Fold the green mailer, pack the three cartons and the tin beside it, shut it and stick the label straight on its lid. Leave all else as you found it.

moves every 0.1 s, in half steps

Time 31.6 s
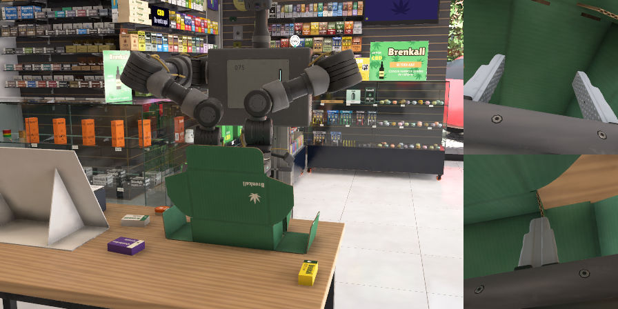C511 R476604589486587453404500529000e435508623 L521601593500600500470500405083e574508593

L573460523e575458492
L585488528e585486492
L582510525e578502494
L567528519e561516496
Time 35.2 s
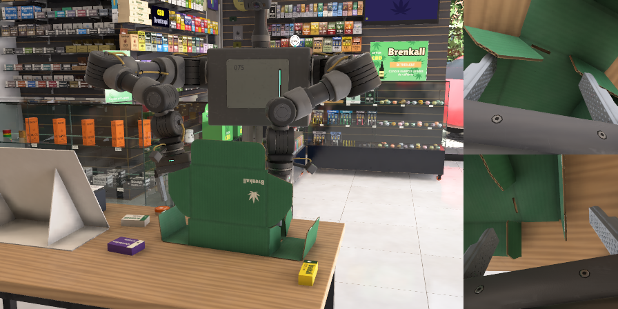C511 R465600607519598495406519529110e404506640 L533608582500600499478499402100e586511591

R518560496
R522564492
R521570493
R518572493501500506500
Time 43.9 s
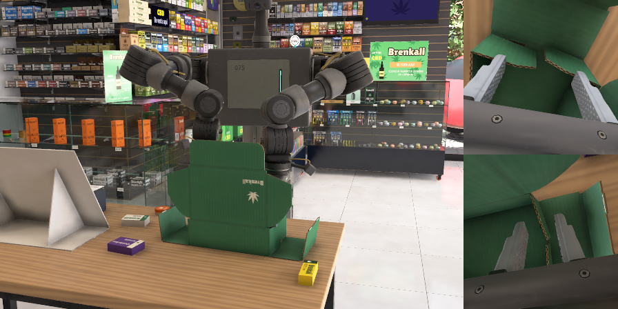C511 R473597588482587454408502539033e434504624 L530606572500600499468499405080e581509592

R482504529526496480540
R481508531527496478540 L501526498503500500520
R482508529526498477540 L501526498
R482506529526498477534 L503530502
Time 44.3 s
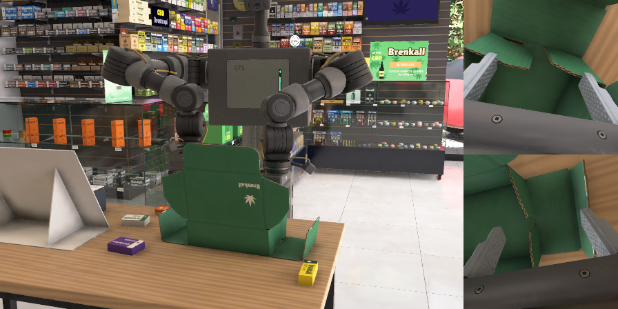C511 R469597596498596471408510538098e420504630 L530605571500600498468498405099e581509592

R484504531526498477500
R484504531526496477500 L503530502506500499500
R483504532526496477500
R484508528523496480500
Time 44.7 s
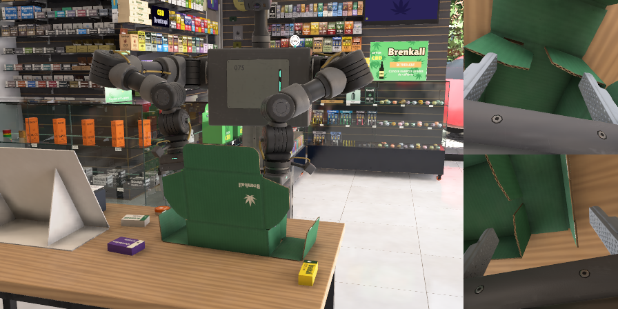C511 R466597604514598487409518538110e408505637 L530605571499600499468498405099e581509592

R493524515518498486500e482516514
R507546501e502526494
R516560489e519534482
R521566486
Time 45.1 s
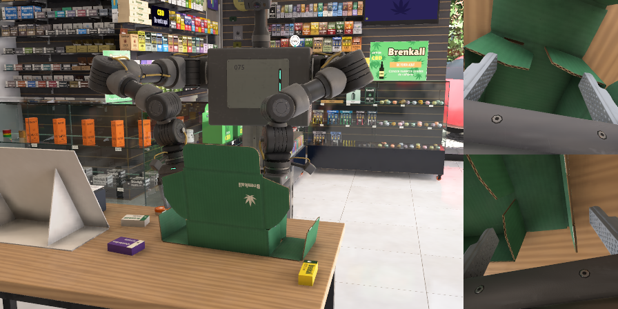C511 R467606604518598493410519538110e407510638 L530605571499600499468498405099e581509592

R518572486500500503500
R517574488501500506500
R510570490504500511500
R508560493508500516500
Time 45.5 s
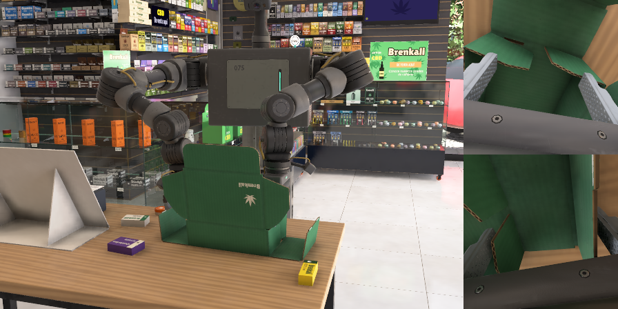C511 R470619603513599495409514538110e414519633 L530605571499600499468499405099e581509592

R505538494505500514500
R501518496502500507500
hold
hold
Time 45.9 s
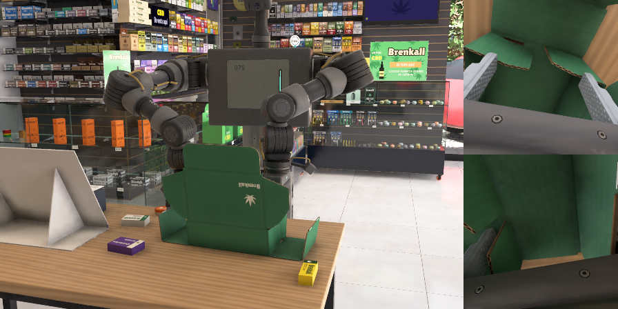C511 R471622603508600496408509539110e419522630 L530605571499600499468499405099e581509592

R503508492502500504500
R510510490505500509500
R518510486504500508500
R521504486
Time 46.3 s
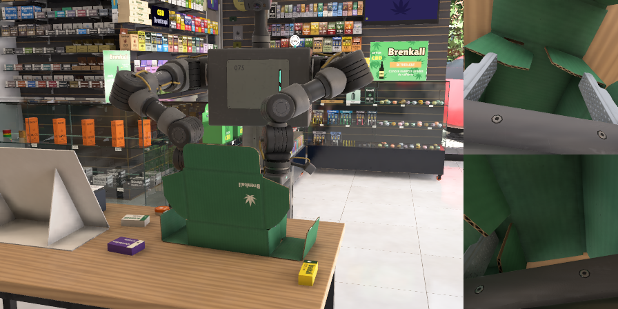C511 R473623602503600499408503539110e425522628 L530605571499600499468499405099e581509592

R513496490500500497500
R509488492498500493500
R510476490496500489500
R512466491495500486500
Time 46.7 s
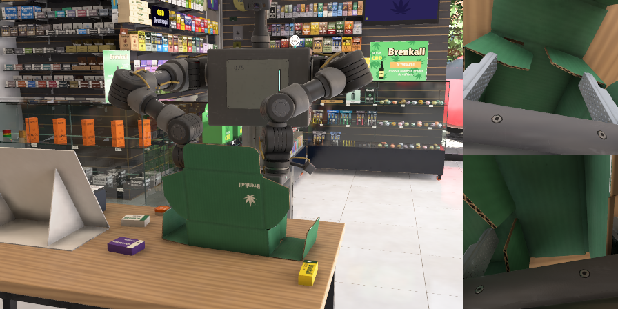C511 R473620602506600497408507539110e424521628 L530605571500600499468499405099e581509592

R514456488493500482500
R514458488493500479500
R498482496492500478500
R480510503492500478500
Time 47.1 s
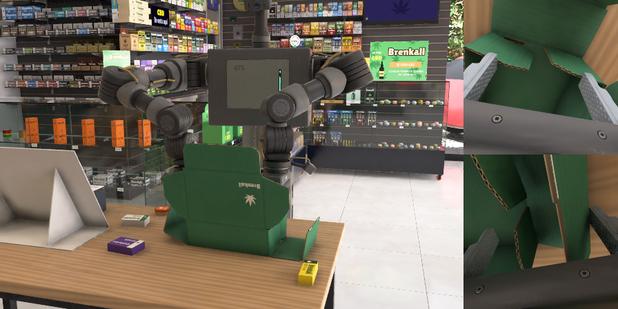C511 R474614602517598493410518539110e415518632 L530605571499600499468499405099e581509592

R480528503492500478500e437526545
R491528498490500480500
R506516492492500481500
R513500490492500484500
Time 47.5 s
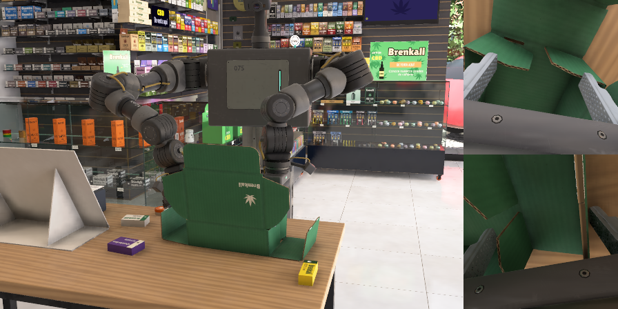C511 R472618602531594487413534537110e406523640 L530605571499600499468499405099e581509592

R514484488485504493500
R513470490475510503500
R520462487470512510500
R524460486470512510500
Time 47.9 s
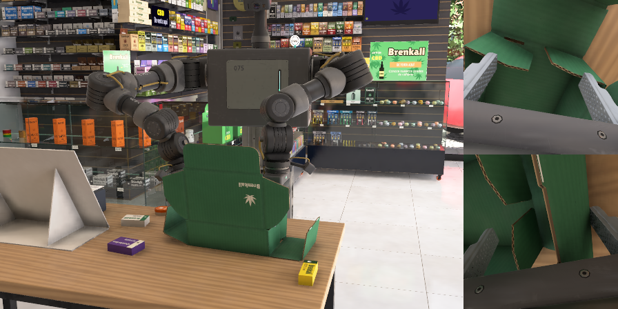C511 R474612601526592470414537536110e403523642 L530605572500600499468499405099e581509592

R527464481473512509500
R528468474477510507500 L503530500506500499492
R526474467482508504500
R523480460486506499500 L503530500504500498488
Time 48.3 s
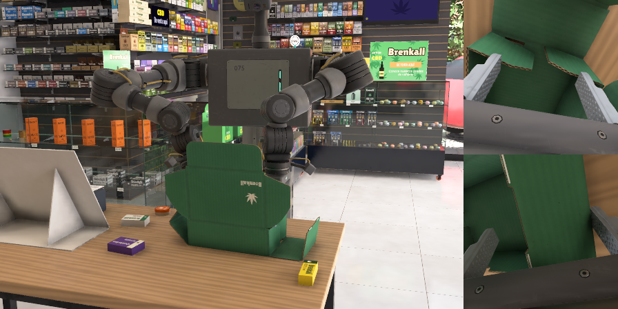C511 R479605598519587455415538537110e408520638 L530606572499600499468499405084e581509592

R517488458489504494500
R512492459489502491500 L503528500503500500492
R505492461487502487500
R503490464483504482500e468520528 L502528497
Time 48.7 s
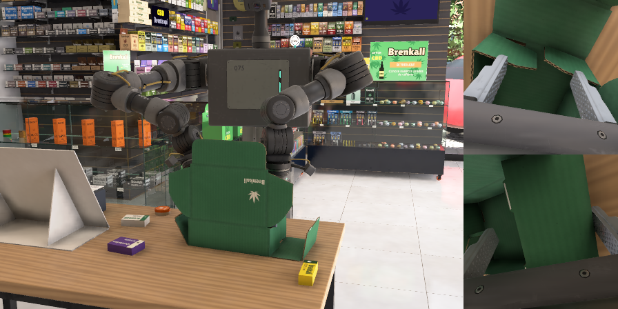C511 R481603591524582448418546535110e407522638 L530606572500600500468500405077e581510592

R500490470482506481500e463528535
R498492476481506483500e463536537
R499498484486504489500e474530528 L502528497500502500507
hold
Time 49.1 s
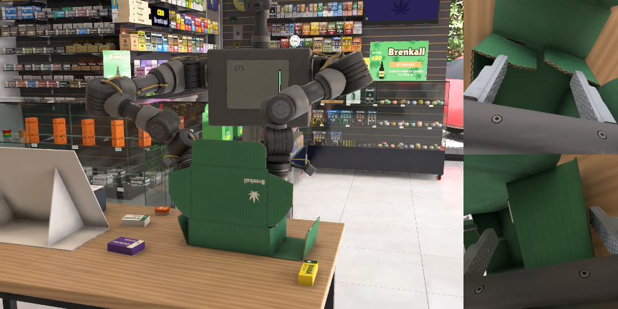C511 R480601588529573438424557532110e401527644 L530606572500600500468500405076e581510592

R503502492
R503504492500500500460
R502504494501500498460
R502504494500500497460
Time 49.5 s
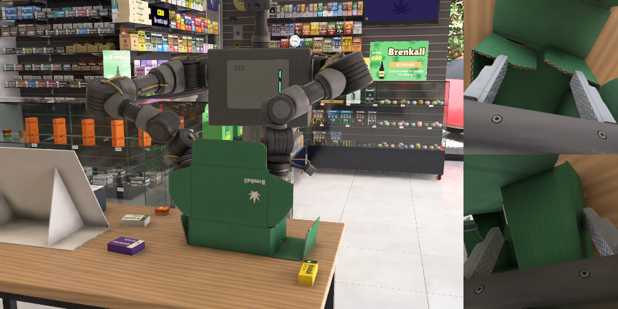C511 R480601588529573438425557533088e401527645 L530606572500600500468500405076e581510592

R502502494498498499471
R502502494500498500500
L501528498502502501500
R509502492498500499500
